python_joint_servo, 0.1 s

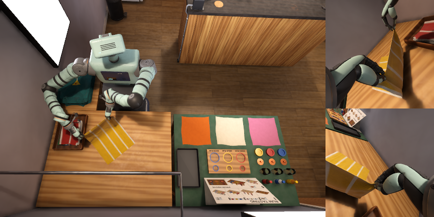R joints 28 64 -23 113 88 -66 32, 471 -242 202, 1 20 -98, 87 48 11, 0, tips 13 38 102, 16 45 105, 4 43 103. L joints 113 16 -103 124 80 -94 166, 321 -68 201, 5 -7 -100, -99 10 -6, 0, tips 13 -36 103, 18 -47 105, 4 -46 104. Torso joints 315. Base. Camera 758 288 1495, -37 4 -93, -1 100 4
right.servo_j([0.487, 1.112, -0.403, 1.975, 1.543, -1.156, 0.553])
right.gripper.move(0.000)
right.move_thumb(0.013, 0.038, 0.102)
right.move_index(0.016, 0.045, 0.105)
right.move_middle(0.004, 0.043, 0.103)
left.servo_j([1.969, 0.286, -1.799, 2.171, 1.405, -1.639, 2.904])
left.gripper.move(0.000)
left.move_thumb(0.013, -0.036, 0.103)
left.move_index(0.018, -0.047, 0.105)
left.move_middle(0.004, -0.046, 0.104)
torso.move(0.315)
base.move(0.000, 0.000, 0.000)

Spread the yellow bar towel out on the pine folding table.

right.servo_j([0.533, 1.055, -0.429, 1.930, 1.511, -1.183, 0.573])
right.move_thumb(0.015, 0.050, 0.096)
right.move_index(0.016, 0.035, 0.100)
right.move_middle(0.004, 0.042, 0.102)
left.servo_j([1.936, 0.343, -1.815, 2.175, 1.354, -1.605, 2.851])
left.move_thumb(0.013, -0.041, 0.101)
left.move_index(0.017, -0.041, 0.103)
left.move_middle(0.003, -0.045, 0.103)
